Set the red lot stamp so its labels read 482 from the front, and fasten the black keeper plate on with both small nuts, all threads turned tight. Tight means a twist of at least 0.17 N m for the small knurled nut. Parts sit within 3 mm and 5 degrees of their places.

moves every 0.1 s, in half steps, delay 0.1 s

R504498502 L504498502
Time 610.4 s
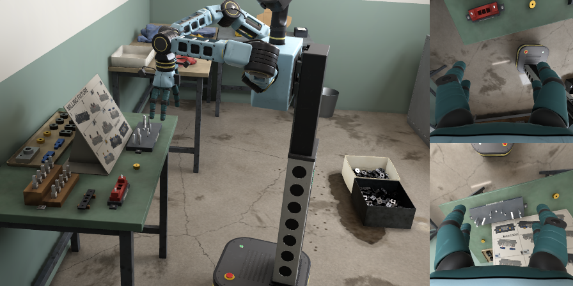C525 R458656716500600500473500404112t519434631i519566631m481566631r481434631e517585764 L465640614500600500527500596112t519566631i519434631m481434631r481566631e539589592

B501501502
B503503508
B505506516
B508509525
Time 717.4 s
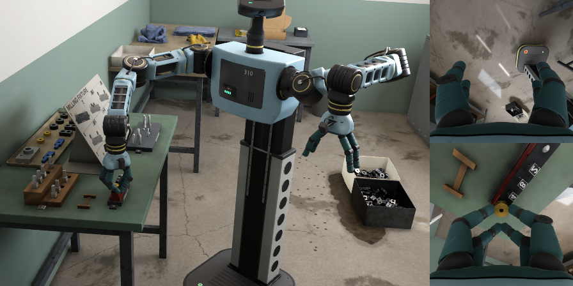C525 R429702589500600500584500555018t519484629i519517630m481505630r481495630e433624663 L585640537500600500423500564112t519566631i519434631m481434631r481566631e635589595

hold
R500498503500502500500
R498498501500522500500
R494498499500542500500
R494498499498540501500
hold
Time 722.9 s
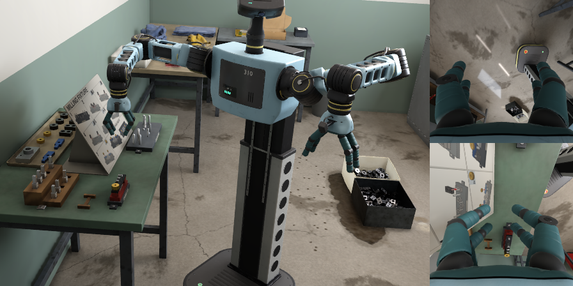C525 R418680664500600499600500504034t519475631i519525631m481525631r481476631e434620739 L585640537500600500423500564112t519566631i519434631m481434631r481566631e635589595

R498500642503494500500e600552608
R499502644502494499500e610554595
R501504643e617552582
R501506643502494499500e619542568
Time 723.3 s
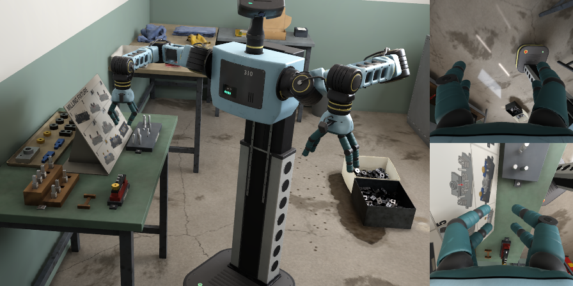C525 R418680688500600498600501507034t519475631i519525631m481525631r481476631e452629757 L585640537500600500423500564112t519566631i519434631m481434631r481566631e635590594

R501508643e617528554
R503508643503494500500
R503508643503494500500e613492540
R503506643503494500500
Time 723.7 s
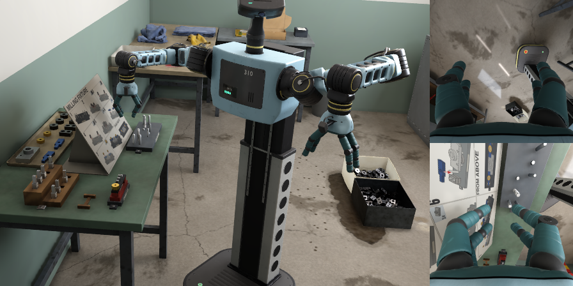C525 R418681711500600498599500510034t519475631i519525631m481525631r481476631e473633765 L585640537500600500423500564112t519566631i519434631m481434631r481566631e635590594

R501506643503494500500
R499504641
R499506634503496500500e565494506
R500506623503496500500e548456506
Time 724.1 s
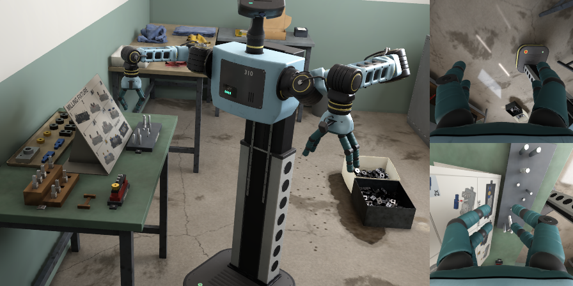C525 R418682737500600498599500514034t519475631i519525631m481525631r481476631e487631768 L585640537500600500423500564112t519566631i519434631m481434631r481566631e635589594

R498508620503494500500e530390507 Le500500500
R492506624503494500500e512368503
R477506631e493404498
R457508628501496502500e470468497
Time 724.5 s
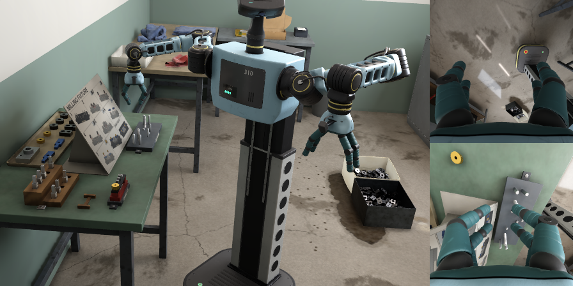C525 R416683758500600499599500517034t519475631i519525631m481525631r481476631e491614769 L585640537500600500423500564112t519566631i519434631m481434631r481566631e635589594

R433512614501496502500e443506498
R407516589501494502500e412522494
R387524563e392524484
R381540538e379532474
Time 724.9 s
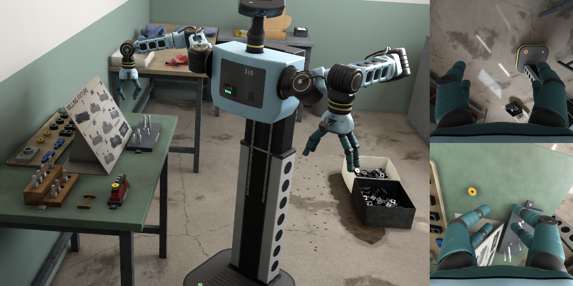C525 R404686773500600498598500519034t519475631i519525631m481525631r481476631e478616768 L585640537500600500423500564112t519566631i519434631m481434631r481566631e635589594

R391562522
R411588512
R439602509
R465600504
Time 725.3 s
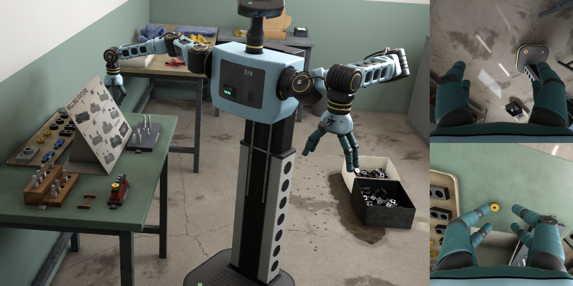C525 R388699776501600498598500519034t519475631i519525631m481525631r481476631e459622761 L584640537500600500423500564112t519566631i519434631m481434631r481566631e635590594

R484578502
R496546501
R500518500
hold
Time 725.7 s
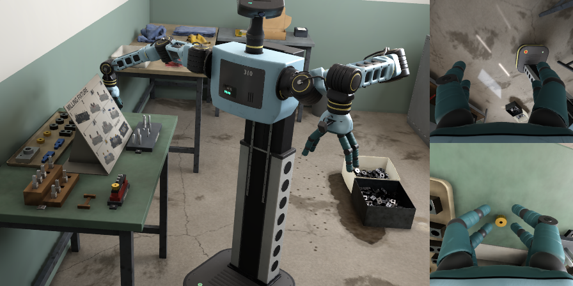C525 R385710776500600499598500519034t519475631i519525631m481525631r481476631e454625758 L584640537500600500423500564112t519566631i519434631m481434631r481566631e635590594

hold
hold
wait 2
R502500496
hold
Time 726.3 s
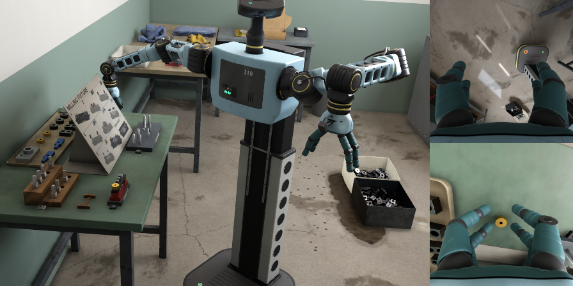C525 R386710776500600500598500519034t519475631i519525631m481525631r481476631e454625758 L585640537500600500423500564112t519566631i519434631m481434631r481566631e635590594

hold
hold
R499510498
R498518497502500499500
R499524498
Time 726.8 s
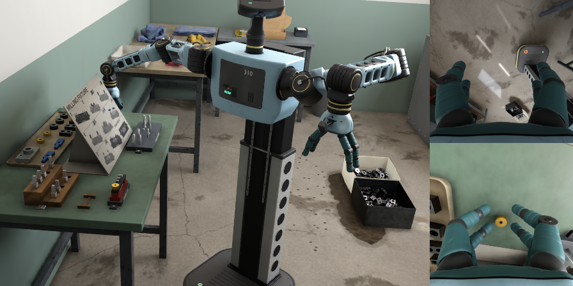C525 R385711776500600500598500519034t519475631i519525631m481525631r481476631e453626758 L585640537500600500423500564112t519566631i519434631m481434631r481566631e635590594

R502522499
R502516499
R502510499e502510499
hold
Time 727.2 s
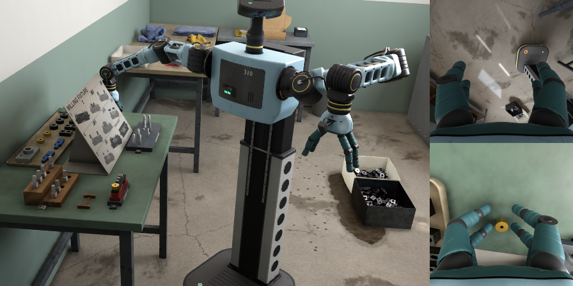C525 R385714775500600500598500519034t519475631i519525631m481525631r481476631e452627757 L584640537500600500423500564112t519566631i519434631m481434631r481566631e635590594

R503502500
hold
Rt500505500i500495500m500495500r500504500
Ri500491500
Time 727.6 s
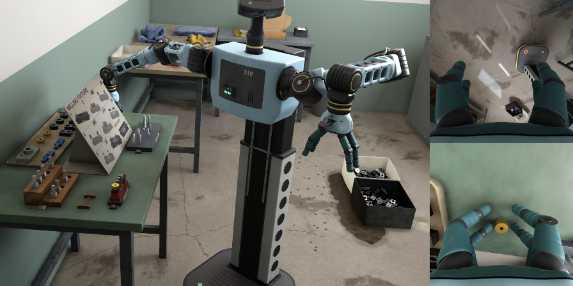C525 R385715775500600500598500519032t519475631i519524631m481524631r481476631e452628757 L585640537500600500423500564112t519566631i519434631m481434631r481566631e635590594

Rt500505500i500496500r500504500
Rt500505500i500496500m500495500r500504500
Rt500505500i500497500m500495500r500504500
Rr500504500
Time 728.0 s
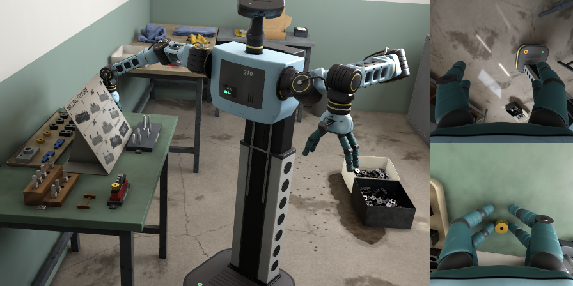C525 R385715775500600500598500519021t519481631i519519631m481519631r481480631e452628757 L585640537500600500423500564112t519566631i519434631m481434631r481566631e635590594

Rt500501500i500499500m500498500r500501500
Rt500503499i500495499m500494498r500506498
Rt500506497i500491496m500488495r500512496
R500496500t500508496i500488495m500485494r500515494
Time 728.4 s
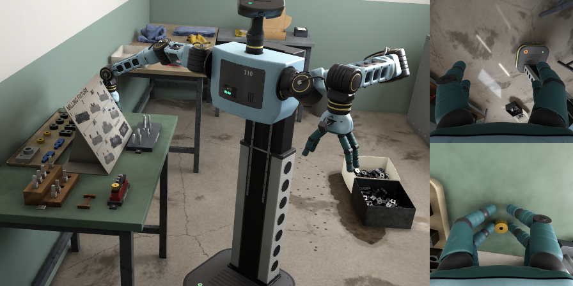C525 R385715775500600500598500519008t519488629i519511629m481517631r481481631e452628757 L585640537500600500423500564112t519566631i519434631m481434631r481566631e635590594

R500490500t500506497r500514495
R500474500t500503499i500495498
R503462500
R503466500i500499500
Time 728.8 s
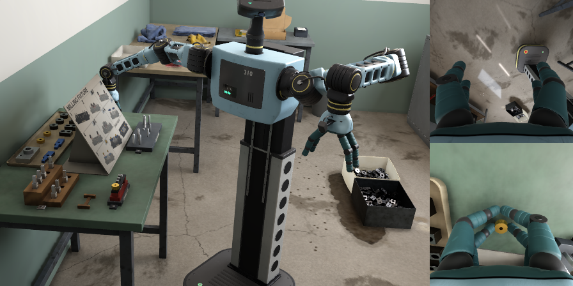C525 R385712775500600500598500519000t519491628i519506626m481517631r481482631e453626758 L584640537500600500423500564112t519566631i519434631m481434631r481566631e635590594

R503480500m500487495
Rt500499500i500499500r500513495
Ri500501500m500488496r500512496
hold
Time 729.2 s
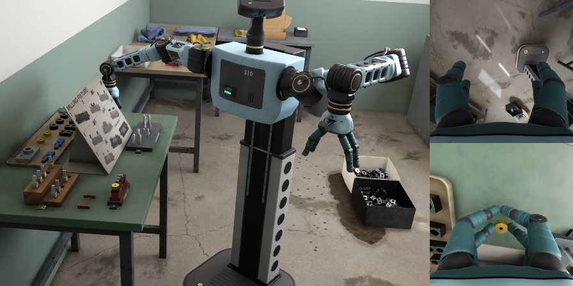C525 R385709775500600500598500519000t519491628i519506627m481517631r481482631e454625758 L585640537500600500423500564112t519566631i519434631m481434631r481566631e635590594

R502492499
R506454498t500501500i500499500m500487495r500513495
R513412498
R532382496500494500500e562462536
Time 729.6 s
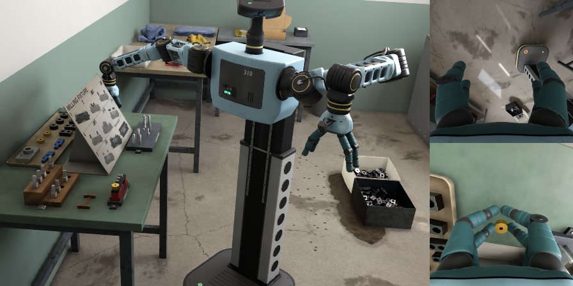C525 R386701775500600500598500520000t519491628i519506627m481517631r481482630e457623760 L584640537500600500423500564112t519566631i519434631m481434631r481566631e635590594

R554378492500488500500e581462537
R582394488500484500500
R603416480500482500500m500488496r500512496
R613438464499482498500t500499500i500501500r500511496
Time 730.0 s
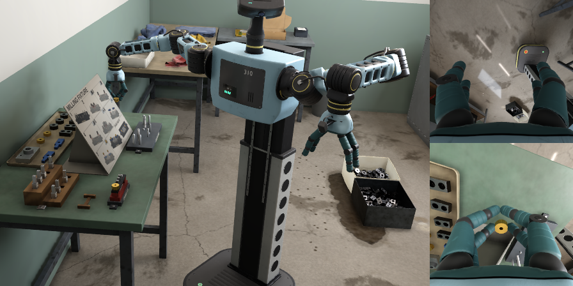C525 R397685773499600501596500527000t519491628i519506627m481517631r481482630e472616767 L585640537500600500423500564112t519566631i519434631m481434631r481566631e635589594

R613454447499482498500m500489496e613474517
R590470434499486498500e584486509
R564482426499488498500m500488496
R542488423498488497500t500501500i500498500m500487495r500513496e524442492
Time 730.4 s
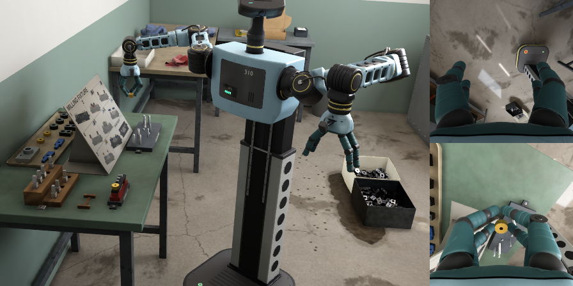C525 R413678763499600502593501536001t519490628i519507627m481517631r481482630e489612769 L585640537500600500423500564112t519566631i519434631m481434631r481566631e635589594

R533494407498488497500i500498499m500486495r500513495e502412483
R527496387498486497500e487418482
R521498369496484498500m500487495
R515500361496482498500i500501500m500488495r500512496
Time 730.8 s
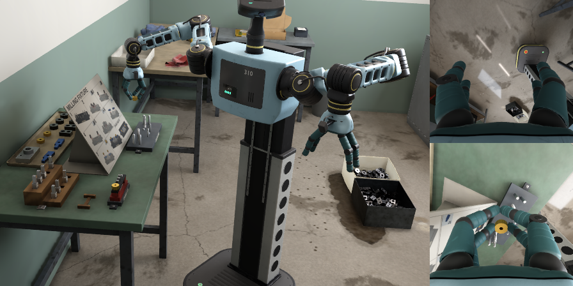C525 R418677746500600502590500543000t519491628i519506626m481517631r481482630e488600766 L585640537500600500423500564112t519566631i519434631m481434631r481566631e635589594

R511502359497482500500
R507502357497482500500m500488496r500511496
R505502358497484500500r500512496e422514489
R505502358497484500500m500488496e409522483
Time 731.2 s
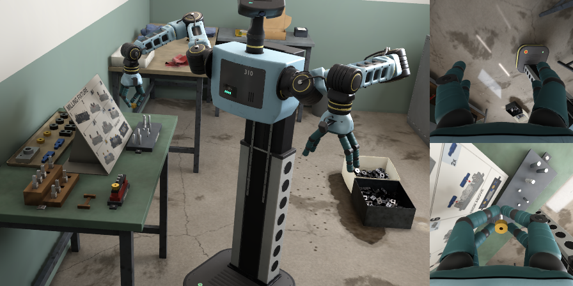C525 R419678719500600501585500553000t519491628i519507627m481517631r481482630e477600765 L585640537500600500423500564112t519566631i519434631m481434631r481566631e635589594

R505502358497484500500e402526477
R506502360497482500500e393530466
R506502360499482498500e386540456
R508502358497482500500
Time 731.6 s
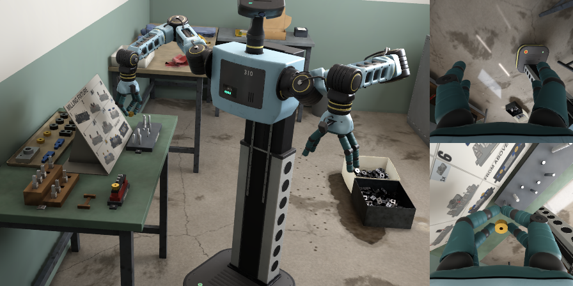C525 R420678698500600501579499561000t519491628i519507627m481517631r481482630e459605760 L585640537500600500423500564112t519566631i519434631m481434631r481566631e635590594

R506504360497482500500
R507504361498482501500
R507506361498484501500
R507508361498484501500
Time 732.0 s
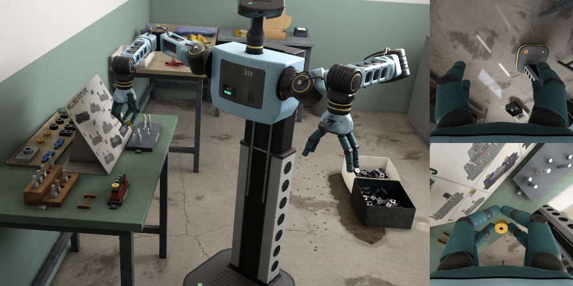C525 R421679670500600501572499570000t519491628i519507627m481517631r481482630e440615746 L585640537500600500423500564112t519566631i519434631m481434631r481566631e635590594

R507512361497484500500
R509516363497482500500
R510522364498484501500e448560372
R511528366498488501500
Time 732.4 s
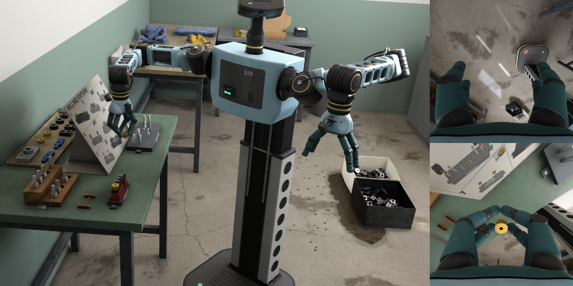C525 R421682649501600501566499576000t519491628i519507627m481517631r481482630e427628725 L584640537500600500423500564112t519566631i519434631m481434631r481566631e635590595

R511536369498492501500
R512544370
R511556389
R509566410
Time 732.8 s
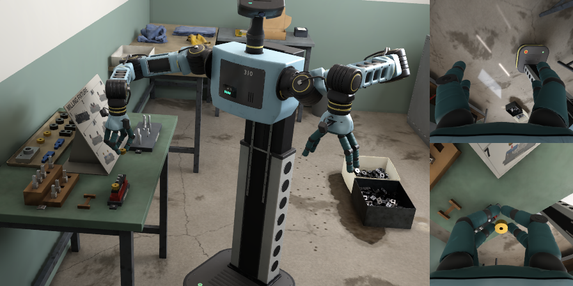C525 R423689627501600501563499578000t519491628i519507627m481517631r481482630e424636703 L585640537500600500423500564112t519566631i519434631m481434631r481566631e635589595

R506566445
R502558476
R498540497
R498522504
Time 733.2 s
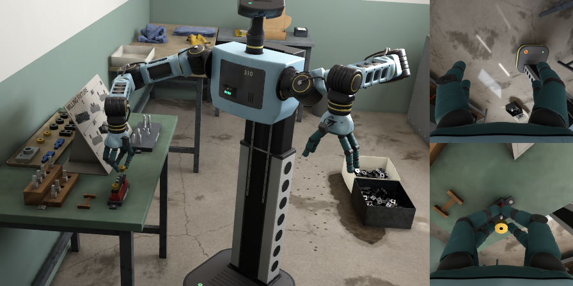C525 R424699619500600501563499578000t519491628i519507627m481517631r481482630e425640696 L585640537500600500423500564112t519566631i519434631m481434631r481566631e635589595

R498508504
hold
hold
hold
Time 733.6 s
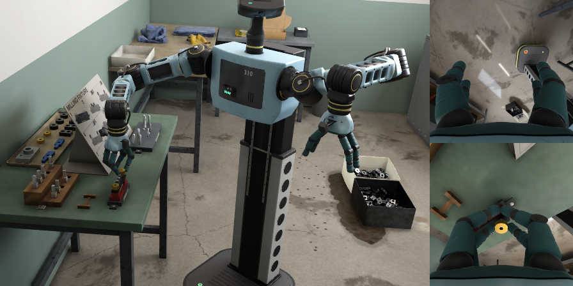C525 R424700619500600500563500578000t519491628i519507627m481517631r481482630e425641696 L585640537500600500423500564112t519566631i519434631m481434631r481566631e635589595

hold
R499498506
hold
hold
hold
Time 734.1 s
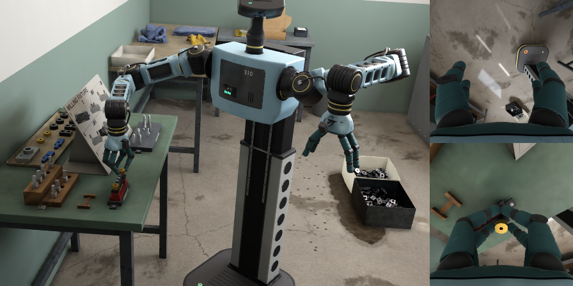C525 R424700620500600500563500578000t519491628i519507627m481517631r481482630e425640696 L585640537500600500423500564112t519566631i519434631m481434631r481566631e635589595

R501500502
R501502502501500502500
R501504502
R500506503
R500506503
R501506502500502500500
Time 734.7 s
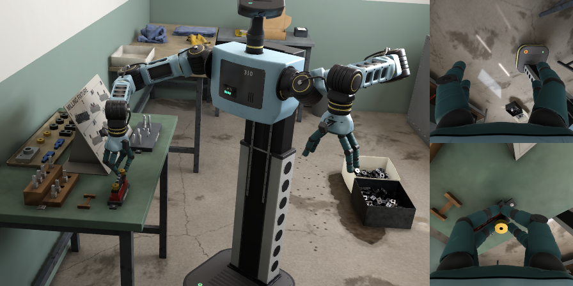C525 R424701620499600501563500578000t519491628i519507627m481517631r481482630e425641696 L585640537500600500423500564112t519566631i519434631m481434631r481566631e635589595

R502502503500516500500
R505502506500536500500
R510502510500572500500
R514502512500606500500
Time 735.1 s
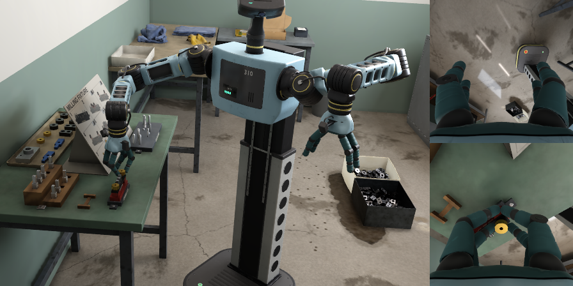C525 R424701620500600501572500569000t519491628i519507627m481518631r481482630e425641696 L585640537500600500423500564112t519566631i519434631m481434631r481566631e635589595

R518502511500630500500
R522502509500640500500
R525502503500644500500
R524502499500646500500
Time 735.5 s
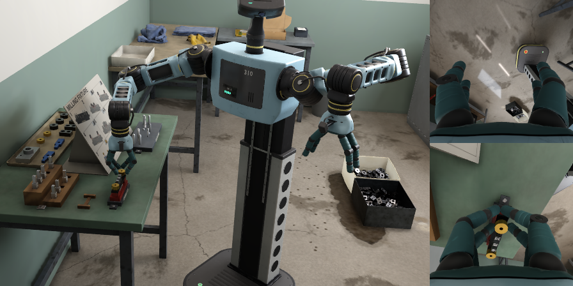C525 R427701621500600501600500503000t519491628i519507627m481517631r481482630e426644698 L585640537500600500423500564112t519566631i519434631m481434631r481566631e635589595

R522502493500648500500e506514491
R520500490500638500500t500499500
R514500492500598500500
R508502497500552500500
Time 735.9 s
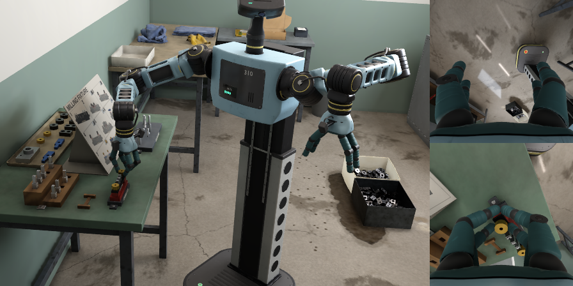C525 R431701620500600500569500428000t519491628i519507627m481517631r481482631e427646696 L585640537500600500423500564112t519566631i519434631m481434631r481566631e635590595

Rt500501500i500499500m500487496
Ri500498500m500487495r500513495
hold
Ri500499500
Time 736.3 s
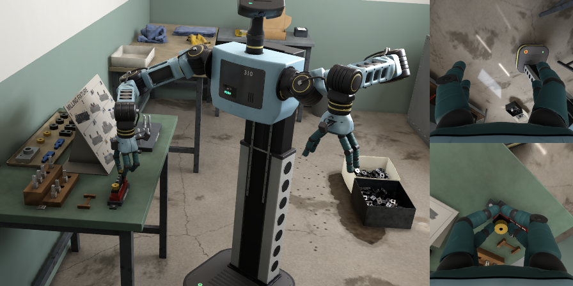C525 R431701619500600500558500419000t519490628i519506627m481517630r481482630e427646696 L585640537500600500423500564112t519566631i519434631m481434631r481566631e635590595

Rt500497501i500503501m500491497r500509497
Rt500492502i500511503m500499499r500502499
Rt500488503i500515504m500504501r500497501
Rt500490502i500514503m500505500r500497500
Ri500509502m500505501r500497501
Rm500503500
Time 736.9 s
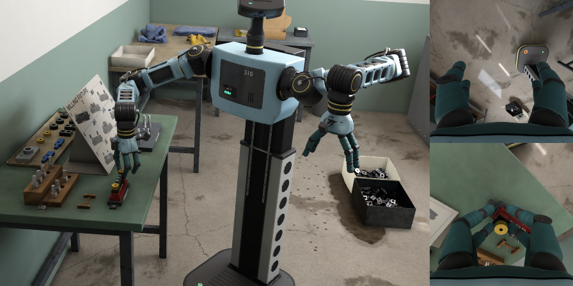C525 R432702620500600500558500419025t519479631i519520631m481521631r481479631e427647696 L585640537500600500423500564112t519566631i519434631m481434631r481566631e635590595

Rm500501500
R498498504500492500500
R492496509500450500500
R484496515500402500500
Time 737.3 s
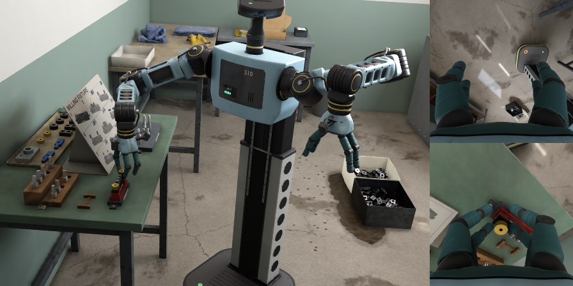C525 R431701620500600500570500428027t519478631i519522631m481522631r481478631e427646696 L585640537500600500423500564112t519566631i519434631m481434631r481566631e635590595

R478496517500366500500
R477498515500352500500
R476498508500348500500
R476500501500348500500t500505500i500495500m500495500r500506500
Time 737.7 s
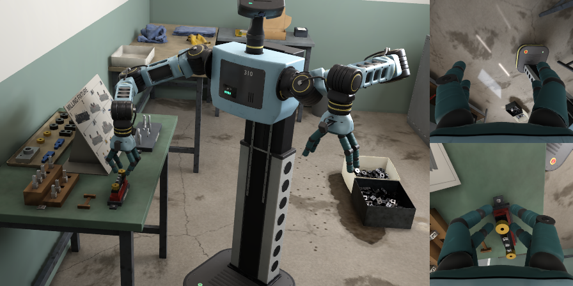C525 R427701622500600500600500495027t519478631i519522631m481522631r481478631e426643698 L585640537500600500423500564112t519566631i519434631m481434631r481566631e635590595

R478500494500348500500
R481500492500366500500t500505500i500495500r500506500
R493498498500448500500t500502499i500497499m500497499r500504498
R508498507500544500500t500507497i500487495m500486495r500514494
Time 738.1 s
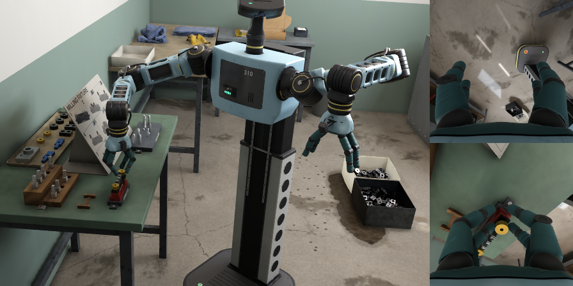C525 R424701621500600500577500564017t519483631i519517631m481520631r481482632e425641697 L585640537500600500423500564112t519566631i519434631m481434631r481566631e635590595

R518498511498616501500t500513494i500479490m500476490r500524489
R523498510498644501500t500515493i500477488m500473487r500527487
R524498505498650501500t500510495i500485492r500526487
R524498499500652500500t500505498i500491496m500476489r500524489e505512494
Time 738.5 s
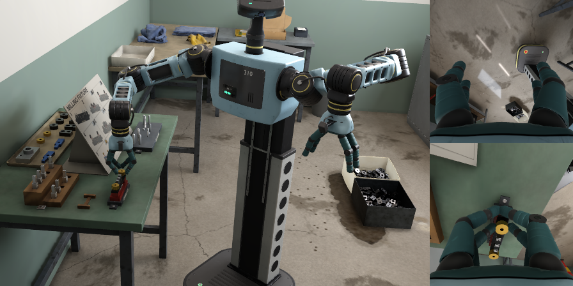C525 R427701622499600500600501496000t519492627i519503625m481518631r481484631e426644698 L585640537500600500423500564112t519566631i519434631m481434631r481566631e635590595

R522498493500652500500t500501500i500498499m500482492r500517492
R518498491500636500500t500491503i500510504m500494498r500505498
R506498498499552498500t500486504i500519505m500503500r500495500
R494498505499456498500t500487503i500518505m500504500r500494500
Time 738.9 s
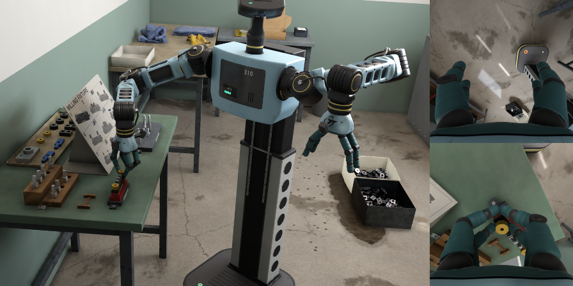C525 R431701620500600501570501429009t519485629i519510628m481519631r481482631e427646697 L585640537500600500423500564112t519566631i519434631m481434631r481566631e635589595

R481498512499384498500t500492502r500494500
R478500511500356500500r500497500
R476500508500350500500
R476500501500348500500t500505500i500496500m500496500r500504500
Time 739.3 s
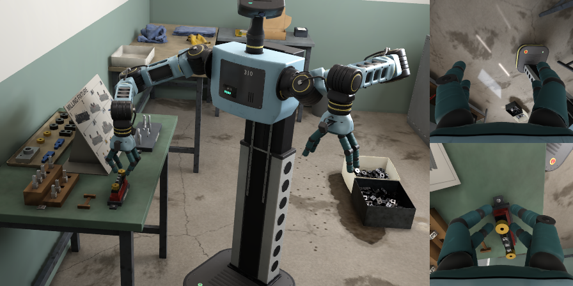C525 R427701622500600500600500495029t519478631i519522631m481522631r481477631e426643698 L585640537500600500423500564112t519566631i519434631m481434631r481566631e635589595

R478500497500348500500
R482498493500364500500t500505500m500495500r500504500
R493498498500448500500t500504500i500496500m500498500r500504500
R506498505498544501500t500501500i500499500r500501500
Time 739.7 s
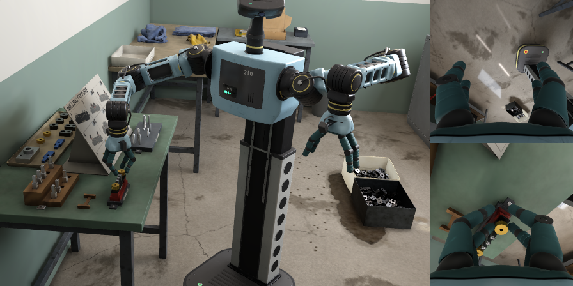C525 R424701621500600501576499565019t519483631i519518631m481519631r481480631e425641697 L585640537500600500423500564112t519566631i519434631m481434631r481566631e635589595

R518500511498618501500t500505498i500492497m500491497r500509497
R523500510498644501500t500511495i500483493m500481493r500518493
R525500503500650500500t500514493i500478490m500475489r500524489e504512499
R525500496500652500500i500483492m500477489r500522490e504510492
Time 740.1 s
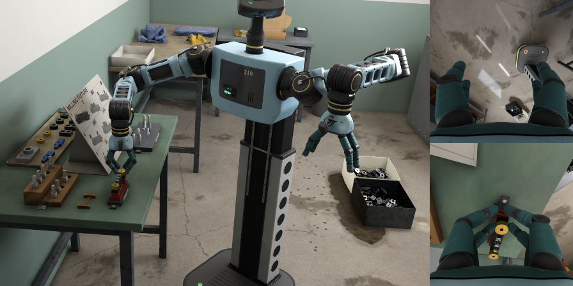C525 R427701622500600500600500496000t519492627i519505626m481518631r481483630e426644698 L585640537500600500423500564112t519566631i519434631m481434631r481566631e635589595

R522498493500652500500t500501499i500496498m500483493r500516493
R519498488500644500500t500492503i500508503m500495498r500504499
R511498492500602500500t500486504i500517505m500503500r500496501
R505498496500554500500t500487504i500517505m500504501r500495501
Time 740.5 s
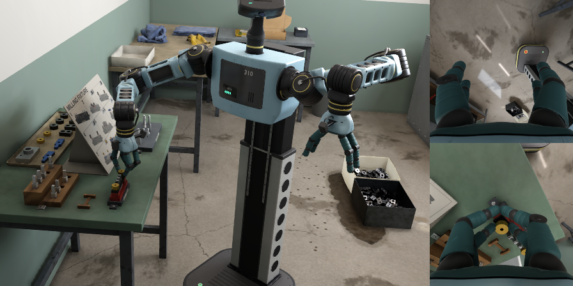C525 R431701620500600501565501424007t519486629i519510628m481519631r481482631e427646696 L585640537500600500423500564112t519566631i519434631m481434631r481566631e635589595

Rm500504500r500495500
R500500503
Rt500499500m500501500r500499500
R500500503500492500500
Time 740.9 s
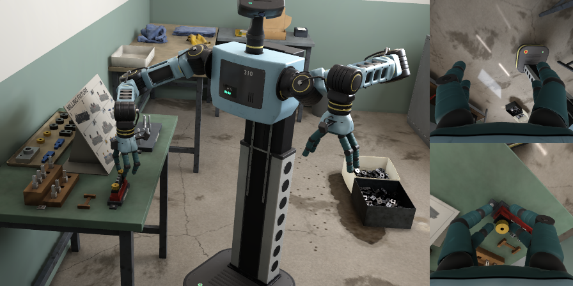C525 R431701620500600501559501419027t519478631i519522631m481523631r481478631e427646696 L585640537500600500423500564112t519566631i519434631m481434631r481566631e635589595

R495498506500450500500
R488498511499402498500
R482498513499366498500
R478500511499352498500
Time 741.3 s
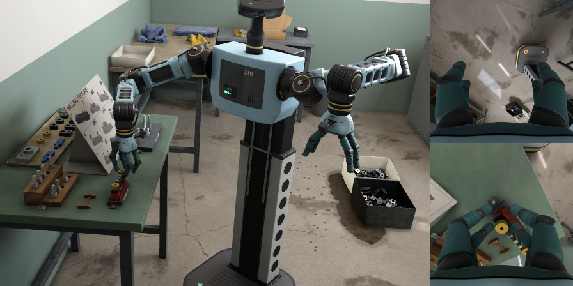C525 R429701621500600500593500463028t519478631i519522631m481523631r481478631e426644698 L585640537500600500423500564112t519566631i519434631m481434631r481566631e635589595

R476500505500350500500
R476500501500348500500t500505500i500495500m500495500r500505500
R476498495500348500500
R481498492500364500500t500505500i500495500m500495500r500505500
